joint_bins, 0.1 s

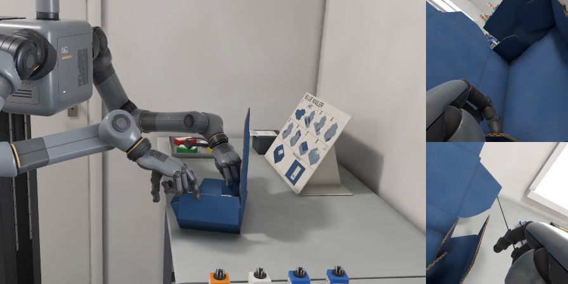R joints -9 50 -23 134 9 -62 57, 485 -223 129, 17 14 -97, 98 -9 16, 58, tips 17 -4 124, 28 97 125, 6 44 75, -13 40 66. L joints 10 27 -24 104 44 -51 -37, 579 115 43, 32 -6 -95, -48 85 -22, 0, tips 13 -30 108, 24 -44 105, 6 -45 63, -14 -43 56. Torso joints 746. Base. Camera 763 -1370 600, -16 95 -27, 98 18 5

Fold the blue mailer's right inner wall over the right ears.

121 118 123 115 106 144 134 155 128 128 128 128 128 128 128 128 128 128 128 128 128 128 128 128 128 128 128 0 128 128 128 128 128 128 128 128 128 128 128 128 128 128 128 128
